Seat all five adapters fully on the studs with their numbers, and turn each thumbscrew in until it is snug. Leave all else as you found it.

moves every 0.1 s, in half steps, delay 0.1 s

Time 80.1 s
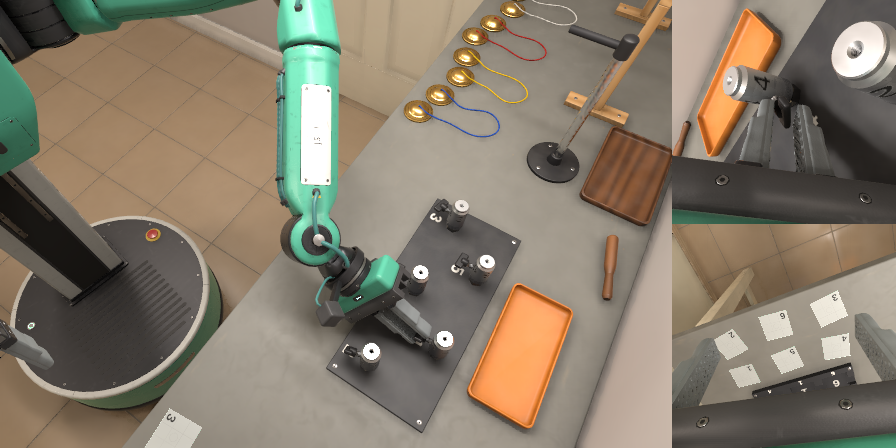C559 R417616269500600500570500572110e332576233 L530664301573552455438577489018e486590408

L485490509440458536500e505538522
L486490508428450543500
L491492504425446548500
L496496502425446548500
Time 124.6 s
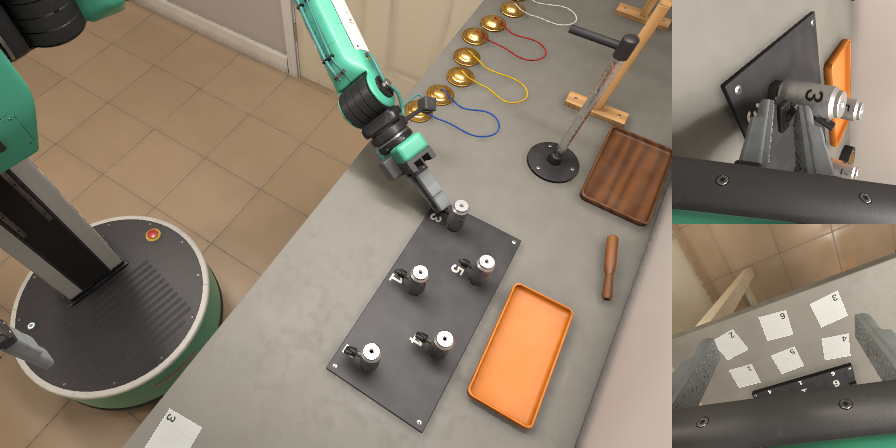C559 R417616269500600500570500572110e332576233 L545664356559552438499424435017e471603468

L499500502567558431500
L497500501567558431500
L497498501567558431500e505500496
L497496501567558431500
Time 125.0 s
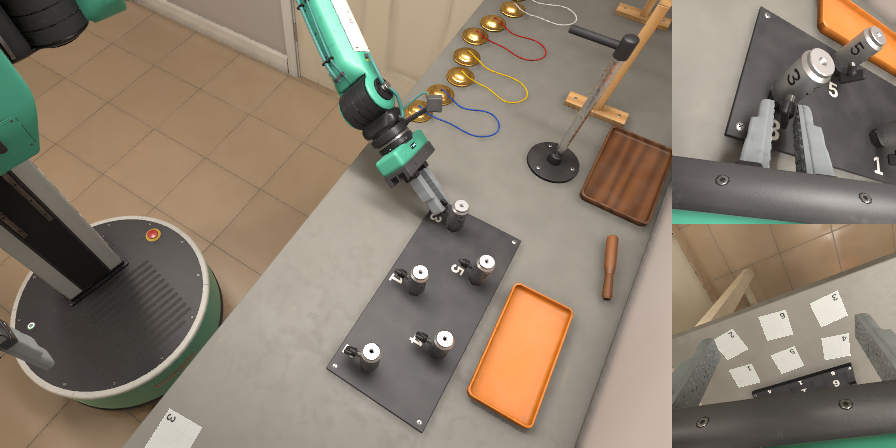C559 R417616269500600500570500572110e332576233 L545665356559552438438481424017e471602467

L497498501566556433500
L497494498555550442500e505494492
L496496500542538456500
L497498501523520474500
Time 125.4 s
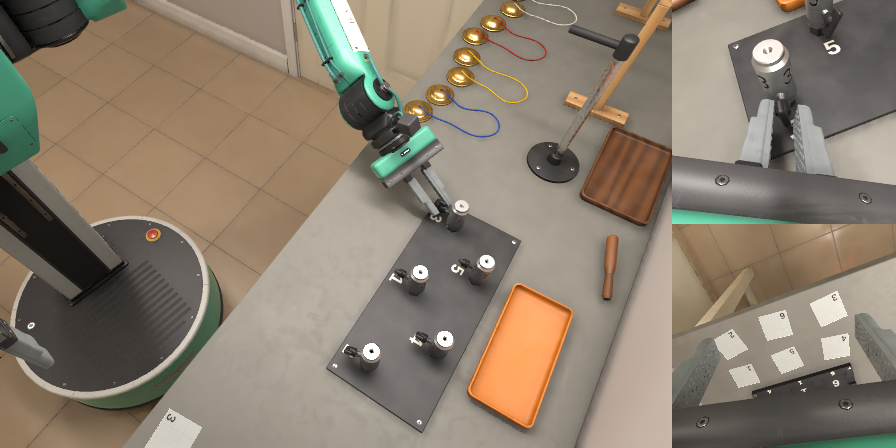C559 R417616269500600500570500572110e332576233 L545664356559552438420543459017e471601467

L497498501507506493500
hold
hold
L492494505485486517507
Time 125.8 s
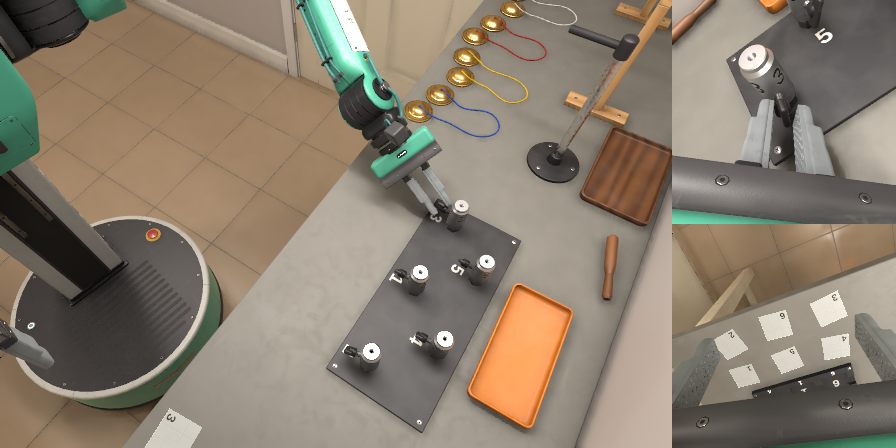C559 R417616269500600500570500572110e332576233 L545664356560552438421552467017e471601467

L486490510466470535500
L486486510452458550500
L489488510444450559500
L492492505439446563500
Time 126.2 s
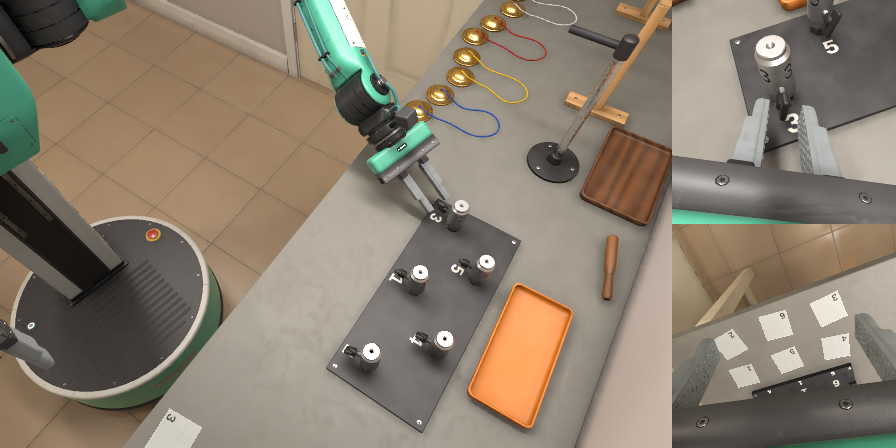C559 R417616270500600500570500572110e332576233 L543663358559552439423513437024e469603470

L496496502436446564500
L497496501436446564500
L497496501439444563500
L497496501439444563500
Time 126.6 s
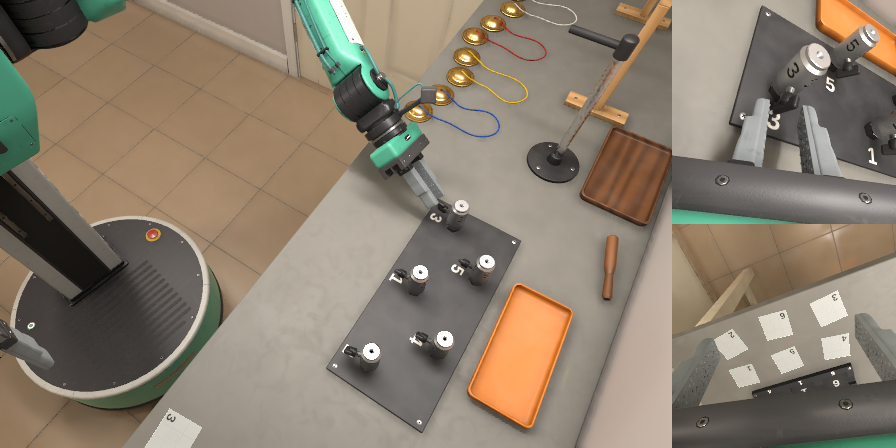C559 R417616269500600500570500572110e332576233 L543662359559552438465448422024e468605471

L498498499438446565500
L498498499438446565500
L497496501438444565500
L497496501436444564500
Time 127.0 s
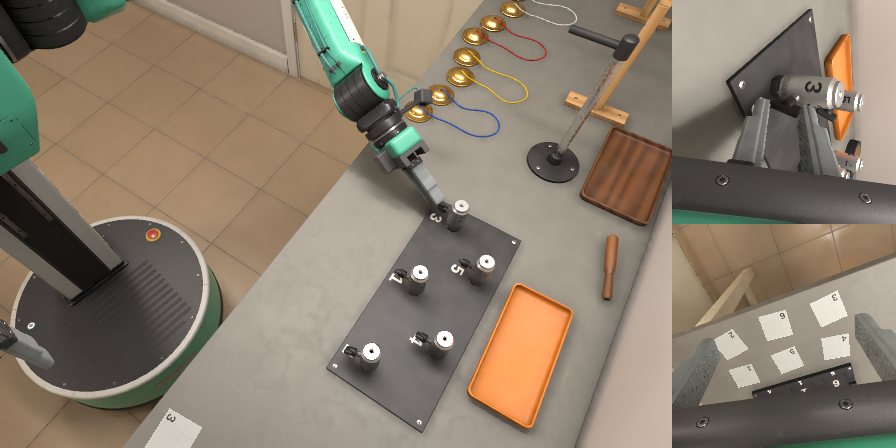C559 R417616269500600500570500572110e332576233 L543662359559552439528415455024e468606472

L497498501437446562500e505502496
L497498501439446563500
L498496499439446563500
L496498500447454554500
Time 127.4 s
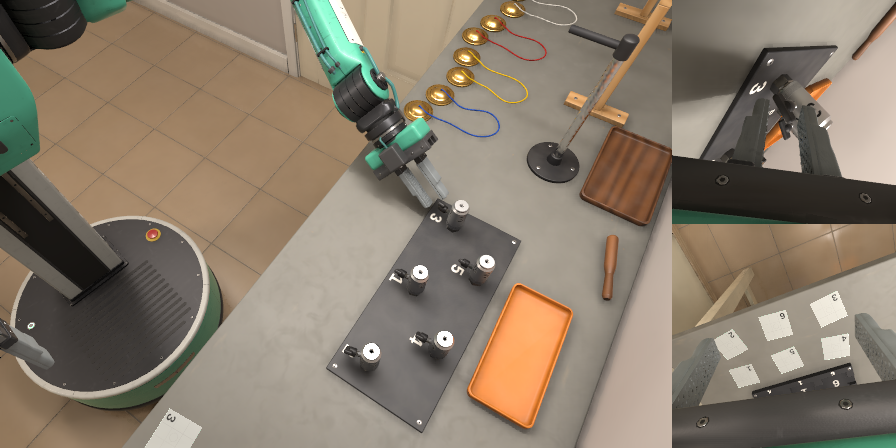C559 R417616269500600500570500572110e332576233 L543662359560552439574435517024e468607472

L497496501460466541500
L497496501479482522500
hold
L497498498500500500500
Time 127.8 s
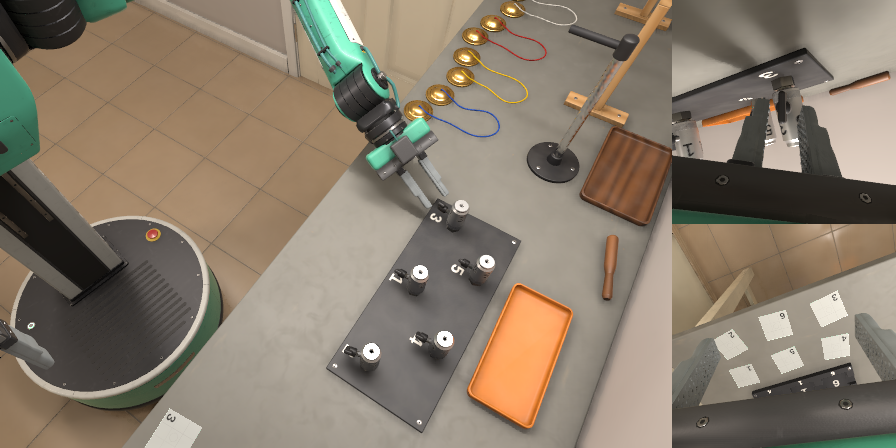C559 R417616269500600500570500572110e332576233 L543662359559552439580463546024e468608472

hold
hold
L500500496
L505504489500500500493
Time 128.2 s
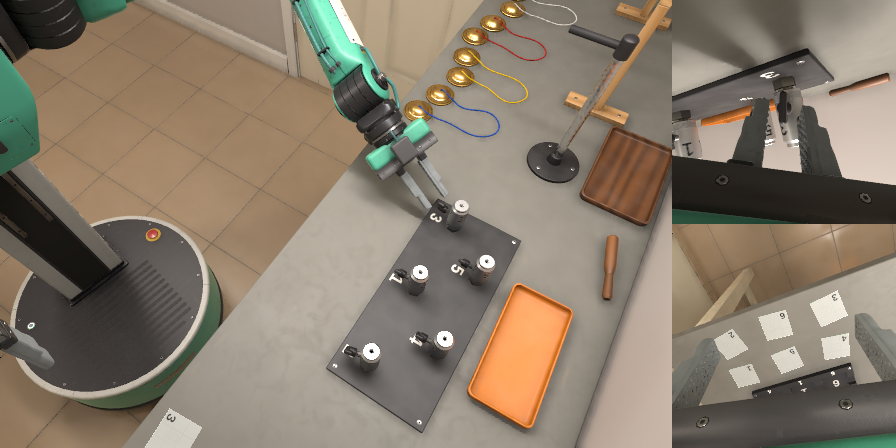C559 R417616269500600500570500572110e332576233 L543663359559552439580463546024e468608471

L506506487
L506506490502502497500
L503502495514512485500
L498500499528524470500
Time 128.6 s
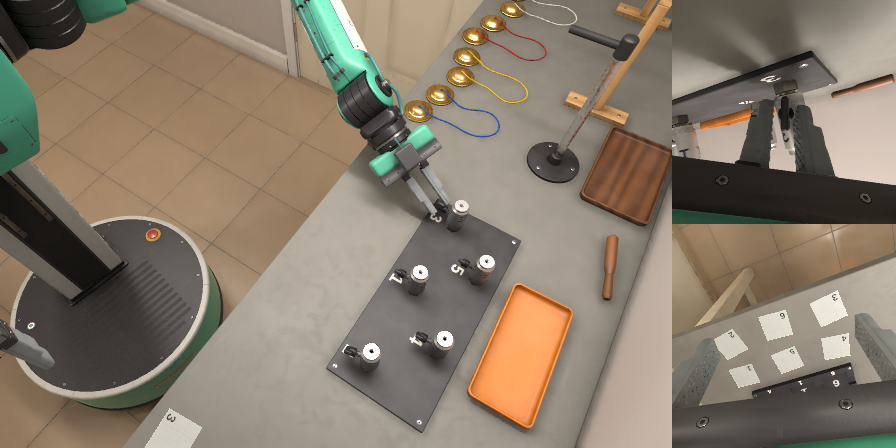C559 R417616269500600500570500572110e332576233 L545664356559552438580460544017e470608469

L498498499544540452500
L498496499560552438500e507488493
L498498499566556433500
L497498498566558433500
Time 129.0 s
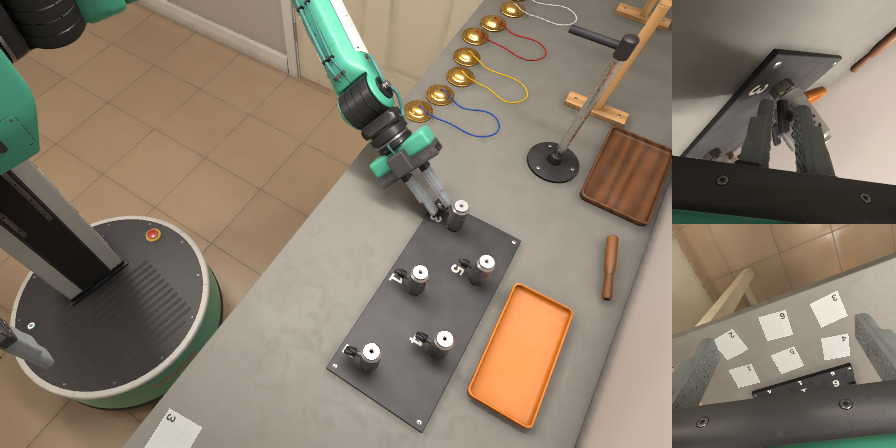C559 R417616270500600500570500572110e332576233 L545664356560552439563423496017e470606468

L498500499566558433500
L498500499566558433500
Re502502501 L498502499566558433500e506484490
L500502500566558433500
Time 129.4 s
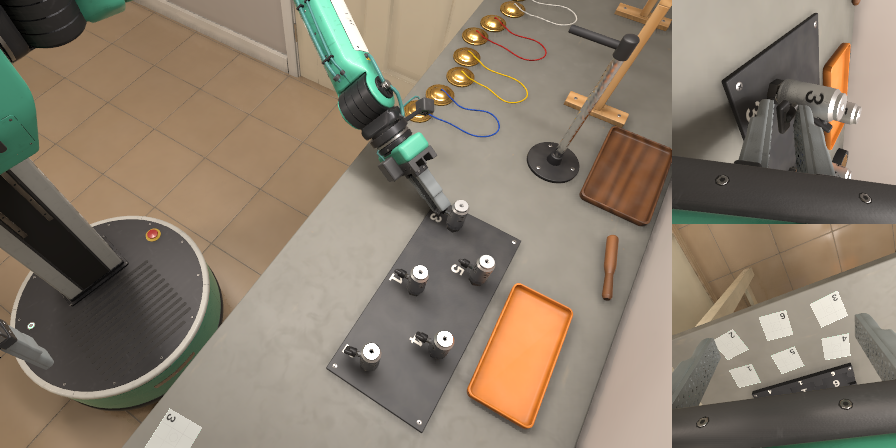C559 R417616269500600500570500572110e332576233 L545664356559552438504421438017e471604468

L499502502566556433500
L498502503566556433500
L498500503566558433500
L499498502566558433500e506498494
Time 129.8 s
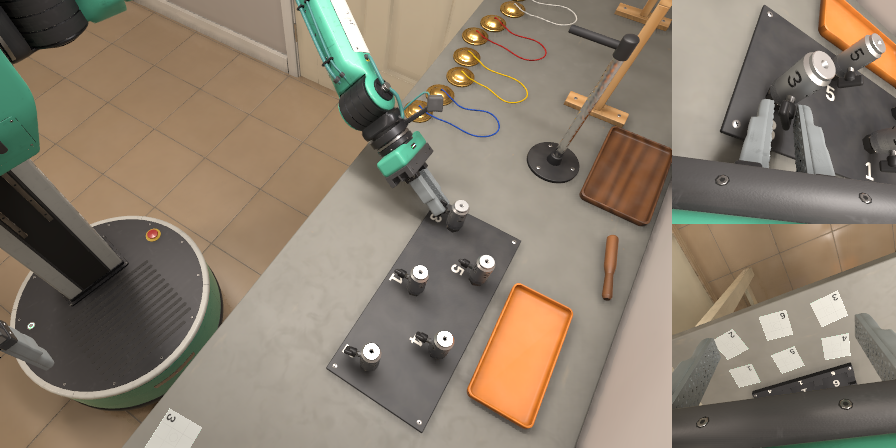C559 R417616269500600500570500572110e332576233 L545664356559552438442474423017e471601467

L498498499566556433500
L497498501566556433500
L498496499565558430500
L497496501562556435500
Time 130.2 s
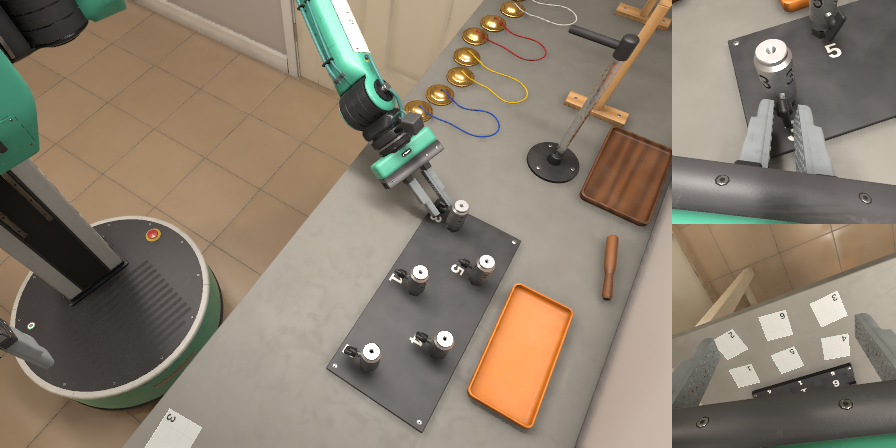C559 R417616269500600500570500572110e332576233 L546665356560552439420544459018e472600466

L497498501547542452500
L498498499531526470500e504496493
L498500499516512486500
L500500500505504496500
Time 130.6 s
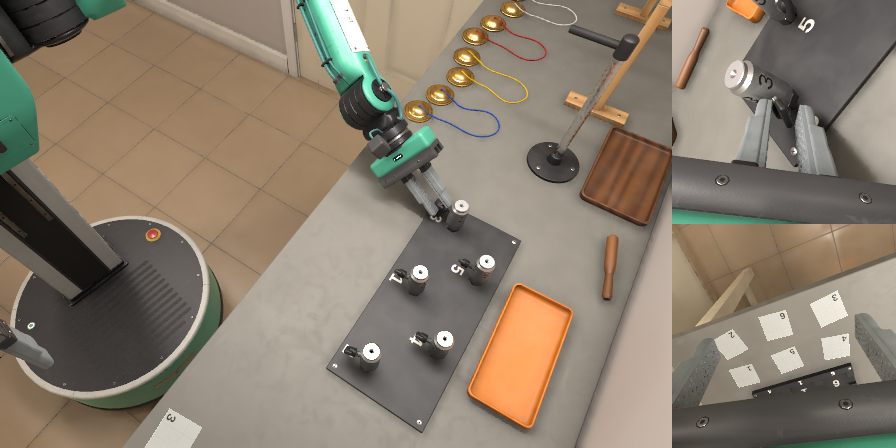C559 R417616269500600500570500572110e332576233 L545664356559552439434575499021e472598466

hold
hold
L495494504493492507510
L489490510486486515505
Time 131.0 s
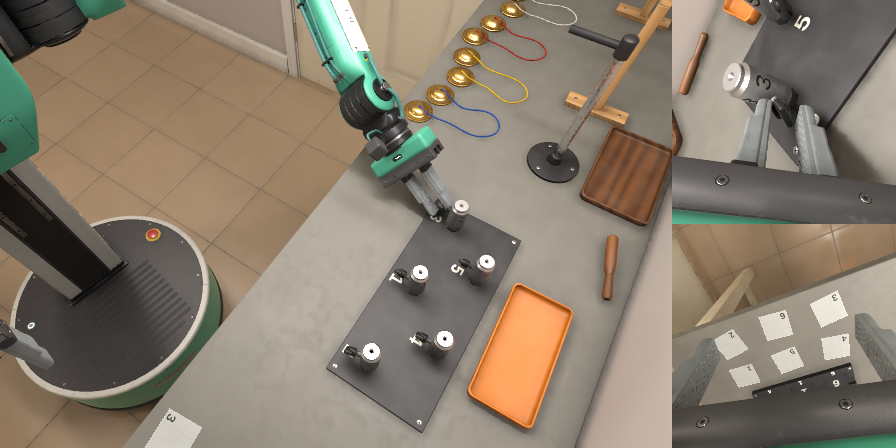C559 R417616269500600500570500572110e332576233 L545664356559552438434575499020e472599466

L483484515483486515500
L479480518484488514500
L479476518
L479468518498498503500
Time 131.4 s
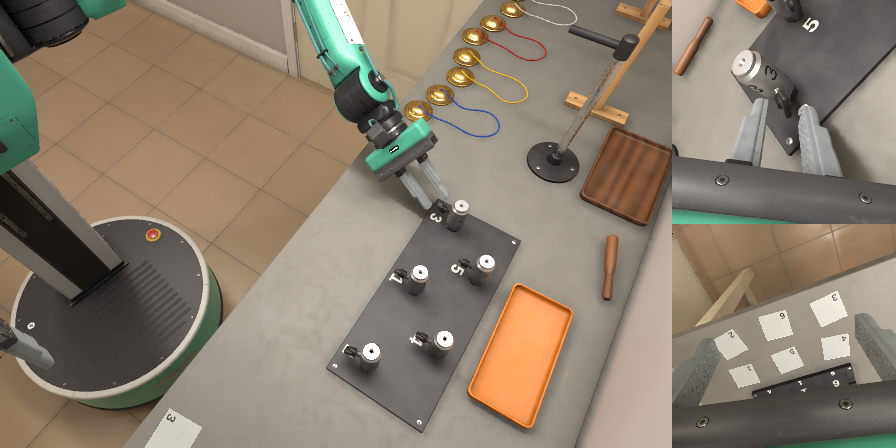C559 R417616270500600500570500572110e332576233 L542661360560551438427566484026e468601472

Re503502502 L479466518e483498523
L482470514e485494517
L486478508499500497500e491492506
Le500494500
